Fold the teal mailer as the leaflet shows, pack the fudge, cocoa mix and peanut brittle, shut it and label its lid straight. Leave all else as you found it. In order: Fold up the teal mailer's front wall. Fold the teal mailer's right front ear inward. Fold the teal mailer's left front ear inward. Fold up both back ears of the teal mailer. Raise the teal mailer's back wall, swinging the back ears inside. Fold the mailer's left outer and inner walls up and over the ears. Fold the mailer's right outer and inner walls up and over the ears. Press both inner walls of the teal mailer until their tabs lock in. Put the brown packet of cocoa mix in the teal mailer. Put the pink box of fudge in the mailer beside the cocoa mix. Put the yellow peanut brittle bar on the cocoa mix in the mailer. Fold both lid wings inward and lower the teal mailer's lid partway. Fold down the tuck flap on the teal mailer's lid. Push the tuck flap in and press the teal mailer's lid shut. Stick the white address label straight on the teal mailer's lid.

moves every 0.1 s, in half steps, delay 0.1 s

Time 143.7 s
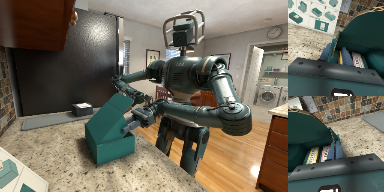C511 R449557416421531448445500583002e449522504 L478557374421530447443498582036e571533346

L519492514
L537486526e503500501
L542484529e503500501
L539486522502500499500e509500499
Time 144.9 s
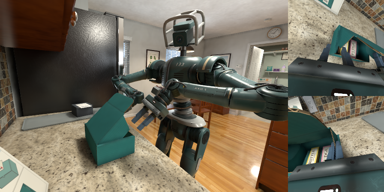C511 R449557416420531448445500584002e449522503 L493552371433573487447465577036e595514339

L505488487560510481500
L505486489561512483500
L503484493563512486500
L499482496566512486500
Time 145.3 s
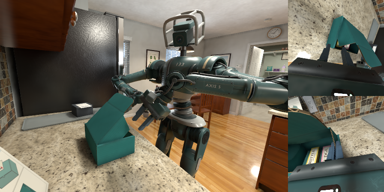C511 R449557416420531448445500583002e449522503 L494549368444578527446441561036e598512338

L494482499564512487500
L494482502564510490500
L493480505565510492500
L490480507563510493500
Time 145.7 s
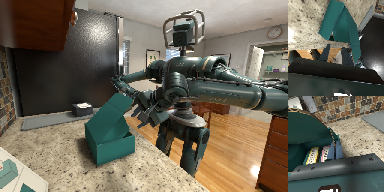C511 R449557416420531448445500584002e449522503 L493545367454560566444423531036e592517339

L487480509563508496500
L485480510563506496500
L482480512562506499500e459554521
L481480515560506500500e459572533
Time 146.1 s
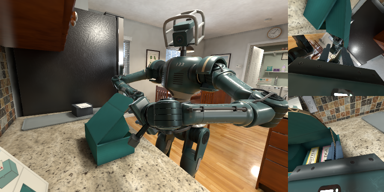C511 R449557416420531448445500584002e449522503 L490540369461523589442419495036e582528342

L480482521560504500500e461582542
L480482524556502500500e465580548
L479486534534502501500e477558540
L481490542e486536526
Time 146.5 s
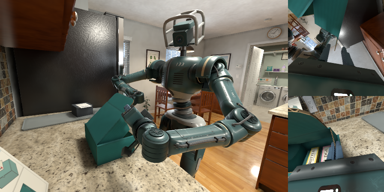C511 R449557416420531448445500584002e449522503 L486536372463486592442426466036e576541349

L482490544e490528521
L484494537e492524520
L491498523
L497498507
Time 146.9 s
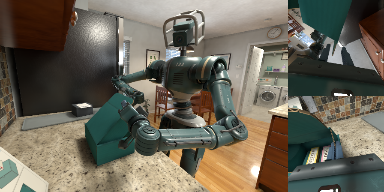C511 R449557416420531448445500584002e449522503 L482534381464482591441428462036e574548355

hold
hold
R500500500500500500540 L504498502504498495464
R500500500500500500540 L509496503506498491500e515510504
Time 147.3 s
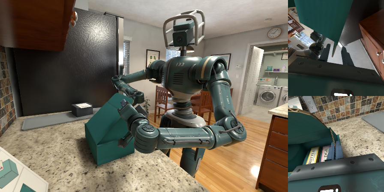C511 R449557416420531448445500584002e449522503 L482534382463482591441428462036e574548355

R503500501500500500540 Le509510506
R508498504500500500540
R523490516500500500540
R538484527498500501540 L501500502
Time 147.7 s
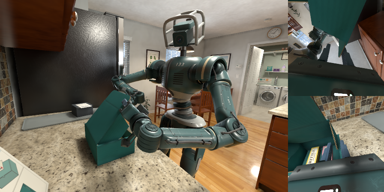C511 R450557416420531448445500584031e449522503 L483533383462481590439431460034e575550356

R537484536498500501536e500500507
R523486540501500497500e496490519
R491484557508500487500e491472562 L501504502495500506500e497508507
R461484573519502478500e491450603 L505508504490500514500
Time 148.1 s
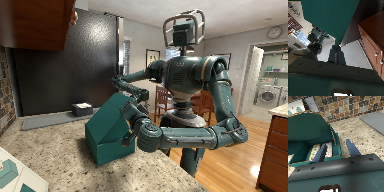C511 R457553423421531447445500583067e449522506 L483533383462481590439431460002e575549356

R453476562526500470500e496432600 L509512506482500527500
R457468537531496464500e502430574 L510516508474502537500
R465460509537492462500e500444539 L510522508470502545500
R470454492539490461500e497462499 L510524508466502550500
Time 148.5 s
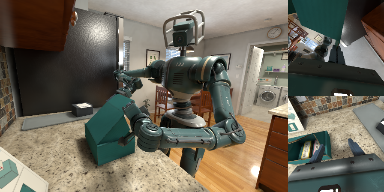C511 R447547436433560457443496582076e448506527 L485536384465487593458414472001e575552358

R482458481540484463500 L508526504464502554500
R492468474540474470500 L507528503462502558500
R507482468537460480500 L505530504462500558500
R519494460533448487500 L501528502462500558500
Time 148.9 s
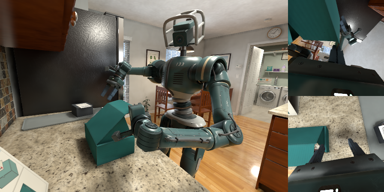C511 R444538432458585470429489569076e446499519 L487542385469499595497400498001e574553359

R525502459529442492500 L497526499461500556500
R525504459527440496500 L496526498462500555500
R525504459527440496500 L495526496465500551500
R525502459528442495500 L495522496466500550500
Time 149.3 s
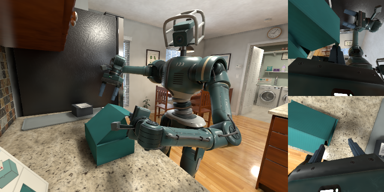C511 R449538422475594475406483529076e446497507 L486548385466511593538411524001e574554360

R524502457528442495500 L492520496469500543500
R524504457528440495500 L492516496474500537500
R527506455525442495500 L495510496482500527500
R531512450521448495500 L496506498489500515500
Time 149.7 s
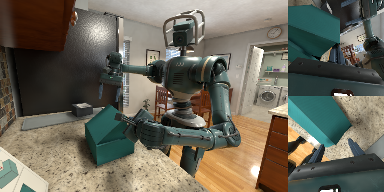C511 R454538414487598486402485487076e447495495 L485551384462518591561431539001e575555361

R540520441515456497500e524498423 L497504499493500507500
R547530431511464498500e530502424
R547534431506474498500 L500502500498500501500
R543534436502484499500
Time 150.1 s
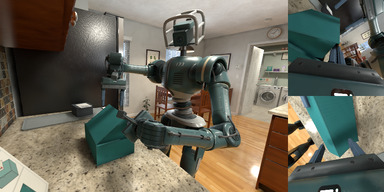C511 R464544399494600496414493450076e455496473 L485552384460520590566438543001e575556362

R538532442
R534530447500498500500
R521518466
R506506488
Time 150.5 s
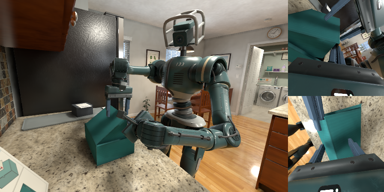C511 R472550387494600497416494446076e461499462 L485552384460520590566438543001e575556362

R500500500
hold
R500500500499500498495 L499500498498500501511
R501506502 L500498500
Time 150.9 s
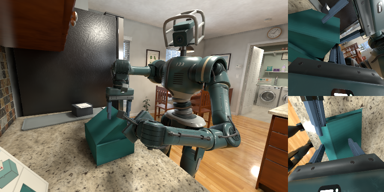C511 R473551386494600497416493446076e461499462 L485552384460520590566438543002e575556362

R504514502500500500500 L501498502
hold
R500506500 L502500499
L507496485
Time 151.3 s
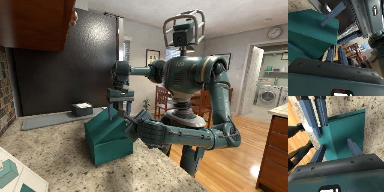C511 R473552387495600497416494446071e461500463 L485552384460520590566438543012e575556362

L515492468
L518490456e511482480
L519490450
L505508458492500513500
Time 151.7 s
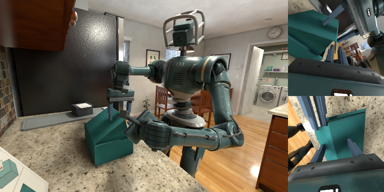C511 R473552387495600497416494446071e461500463 L488550377460520589566438543012e577552358

L483532468482500527500
L472544480478500532500
L470540489478500532500
L473534496482500527500
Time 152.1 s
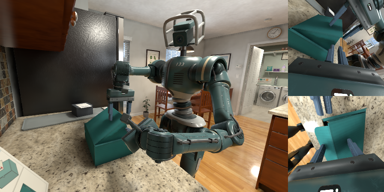C511 R473552387495600497416494446071e461500463 L485557370456523587576459550012e574553359

L476528504486500519500
L485524506491500511500
L493520505496500505500
L497512502
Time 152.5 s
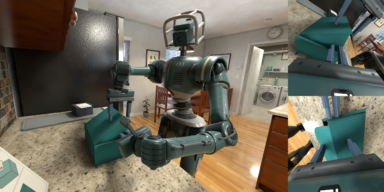C511 R473552387495600497416494446071e461500463 L481562371453525585581473553012e572554361

L498508501
L500506500499498498500
L500506500
hold
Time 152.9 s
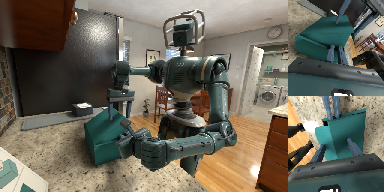C511 R473552387495600497416494446071e461500463 L480563371452524584581475553012e572555362

R497504499499500503478
R492506496490502514500
R486508490482502530500
R487508492482502530500
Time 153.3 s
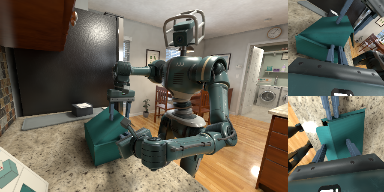C511 R473553386487599492416485447054e460500464 L480563371452524584581475554012e572555362

R491510494484502523500e494488509
R496516498486500519500
R503524501486500522500
R504530502484500523500
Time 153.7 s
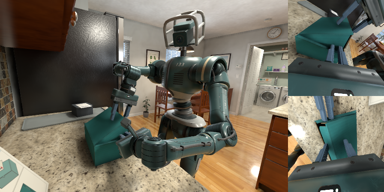C511 R472555386470594481421465450049e459499466 L480563371452524584581475554012e572555362

R503530501486500522500
R500522500490500517500
hold
hold
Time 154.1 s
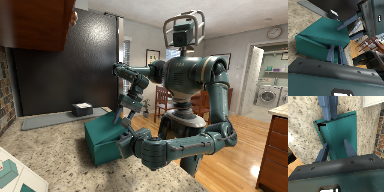C511 R473560387458587473427450454049e459500466 L480563371452524584581475554012e572555362

hold
R508508504506500491540
R518514512512500479540
R521514512515500475540
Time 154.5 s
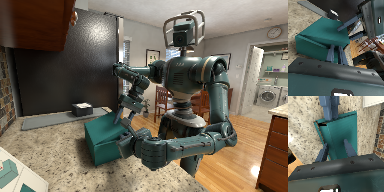C511 R475561388462589476424455452057e459501466 L480563371452524584581475553012e572555362

R519514514516500477533
R515516511512500479500
R512518506512500482500
R508520504510500486500
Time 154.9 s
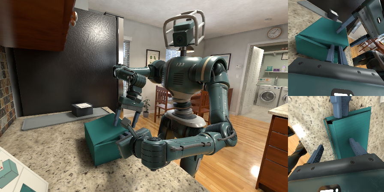C511 R478563390477596485419472449093e459504466 L480563371452524584581475553012e572555362

R504518502506500491500
R503518501504500495500
R501518502
R500518500
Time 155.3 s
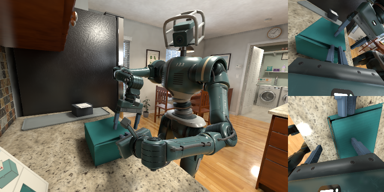C511 R479566391482598489417479448095e459506466 L480563371452524584581475553012e572555362

R500516500
hold
hold
hold
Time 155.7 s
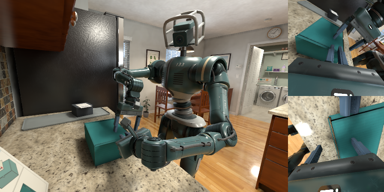C511 R479569391482598489417479448095e459507466 L480563371452524584581475553012e572555362

R493468507497502502460
R484436519494502509460e483454521
R467436537491504516460
R451458556489504522460
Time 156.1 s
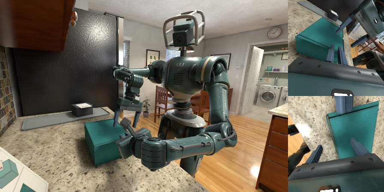C511 R477560394477596486418473449082e456500471 L480563371452524584581475553012e572555362

R437474570485506527460
R432484578484508530462
R429486580484508530500
R428486579485508532500
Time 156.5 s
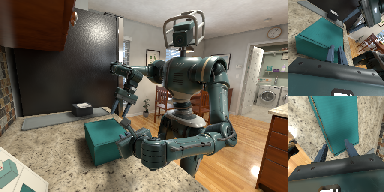C511 R465555408459589478423454457050e450497484 L480563371452524584581475553012e572555362

R428486579484508533500e483490592
R430486578483508531500e490494592
R431490579486510529500e495500591
R432496578489514527500e502504577
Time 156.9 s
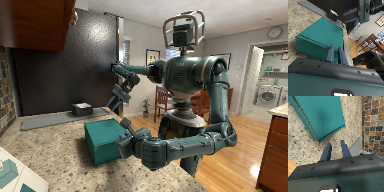C511 R447551428435570470436429470030e446495510 L480563371452524584581475553012e572555362

R434502574493524522500e504514558
R438510569497532517500e503518537
R440516568500534514500e502514528
R441516570500536514500e502516520
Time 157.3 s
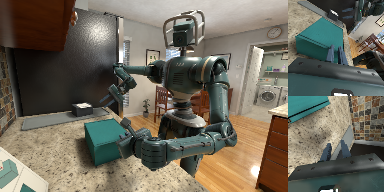C511 R434552442422559478444419483030e446498519 L480563371452524584581475554012e572555362

R441516570499538513500e502516518
R441520570501538512500e503514515
R442518567501538512500e502512513
R443516568499538513500
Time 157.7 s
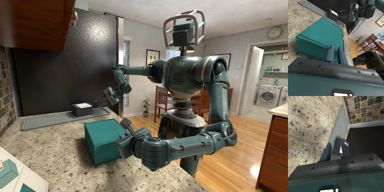C511 R421556458414550502450414498030e447501524 L480563371452524584581475554012e572555362

R441516570500536514500
R445516565501534512500
R468510539500522507500
R491504511
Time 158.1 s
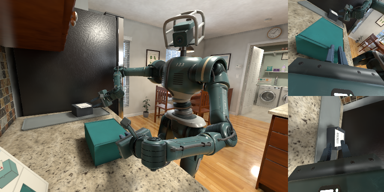C511 R408560474413541528461409512030e448505527 L480563371452524584581475554012e572555362

hold
hold
hold
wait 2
R498500497
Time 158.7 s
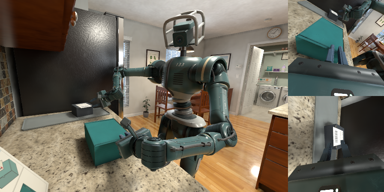C511 R408560475413541529461409513030e448505527 L480563371452524584581475554012e572555362

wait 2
R502500499
hold
R496506501503500508500
R486516505509500523500
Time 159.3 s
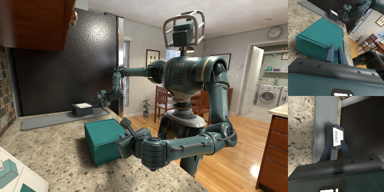C511 R407560474413540529462408513030e448506526 L480563371452524584581475554012e572555362

R480522506510498532500
R478522508510498532500e497522468
R478516508507500524500
R478510508506500515500
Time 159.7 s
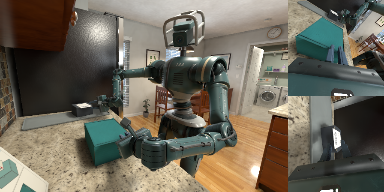C511 R403564476406517530483402505030e447511519 L480563371452524584581475554012e572555362

R477506509504500509500
R476504507503500508500
R482504505
R492502503501500502500
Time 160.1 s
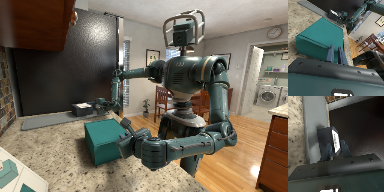C511 R398565477405509531491400503030e447512519 L480563371452524584581475554012e572555362

hold
hold
R499500498500500500470
hold
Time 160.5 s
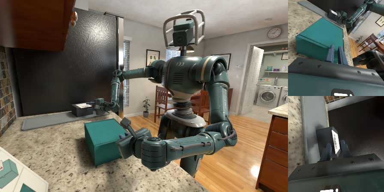C511 R398565478405509531492400502030e447512519 L480563371452524584581475554012e572555362

hold
hold
hold
R500500500
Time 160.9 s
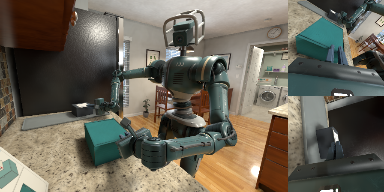C511 R397565478405509531492400502000e447512518 L480563371452524584581475554012e572555362

hold
hold
hold
hold
R500502500
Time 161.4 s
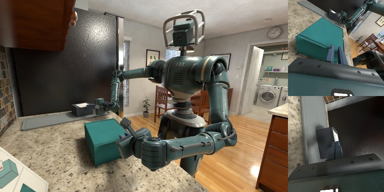C511 R398565478405508531492400503000e447512519 L480563371452524584581475554012e572555362

hold
R499502503
hold
hold
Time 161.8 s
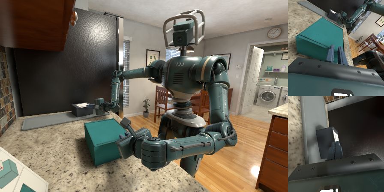C511 R398565478405508531492400503000e447512519 L480563371452524584581475554012e572555362

R502484499
R505466497
R510456490501498497500
R514454481500496500500
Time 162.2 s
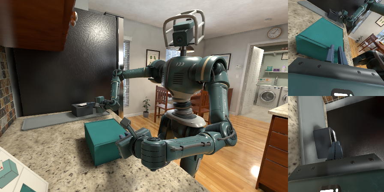C511 R399559477405509530491400503000e447509521 L480563371452524584581475554012e572555362

R517464471500488500500e497474499
R522476461500478500500e498480501
R525488451500470500500e501496509
R527494447500466500500e503506515
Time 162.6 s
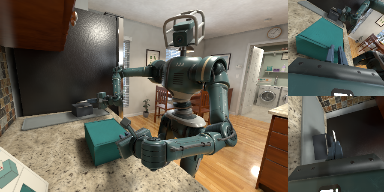C511 R403553470402509518491400502000e447506521 L480563371452524584581475554012e572555362

R526498446500464500500e504512517
R526498446500464500500e504510517
R526498446500464500500e504508517
R528496445498464501500e504508517
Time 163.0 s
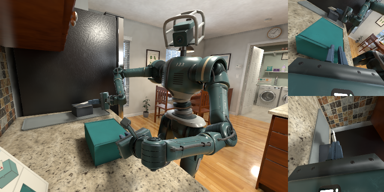C511 R409553458401509492491400499000e448507524 L480563371452524584581475554012e572555362

R529496444498464501500e503504515
R532498444500464500500e503502508
R544500441500466500500e499500498
R557500439500468500500e497504485
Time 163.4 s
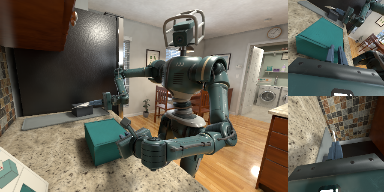C511 R417552444408509462492400497000e448509526 L480563371452524584581475554012e572555362

R565500436500468500500e495500475
R570502435500470500500e495506465
R573502433500470500500e496508462
R573504433500470500500e496508459
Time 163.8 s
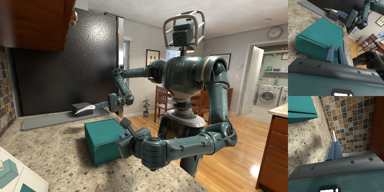C511 R433553429419509442493400494000e447510519 L480563371452524584581475554012e572555362

R573502433499470498500e497506456
R574504435499472498500e497506453
R569504438500474500500e499506452
R563506440500476500500e502508453
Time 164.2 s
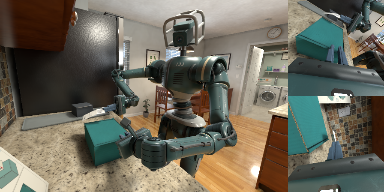C511 R447553417432509428494400494000e446511511 L480563371452524584581475554012e572555362

R556506444500480500500e504512453
R550506449500484500500e506510452
R548510450500484500500e507510454
R543508453500486500500e508510458
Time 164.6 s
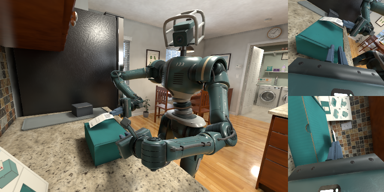C511 R461555403444509418495400493000e448514498 L480563371452524584581475554012e572555362

R527504472500492500500e505506475
hold
hold
hold
